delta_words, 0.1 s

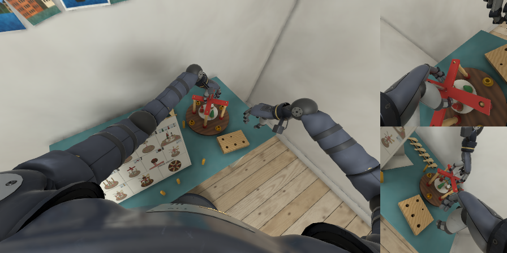R 288 554 362, 3 100 5, -71 -1 70, 30, tips 15 25 124, 24 69 125, 7 70 126, -9 40 65, -21 39 60. L 115 580 542, 0 100 -1, -86 -1 -50, 51, tips 15 -13 124, 24 -79 125, 7 -79 125, -10 -43 56, -22 -42 51. Base. Camera 752, 0 85 53, 100 0 0

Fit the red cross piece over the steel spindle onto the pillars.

R right 0 close 1t500500500m500500500l500500500 L right 0 open 14t500509500i500491500m500491500r500502503l500502503 B500500500
